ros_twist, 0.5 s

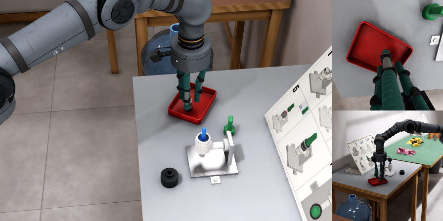R 637 294 46, 0 0 -100, 64 -77 0, 32. Camera 485 -597 936, 7 69 -72, 99 -11 -1

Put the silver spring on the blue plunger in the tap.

twist: {linear: {x: 0.000, y: 0.000, z: 0.000}, angular: {x: 0.00, y: 0.00, z: 0.00}}
gripper: {position: 0.013}
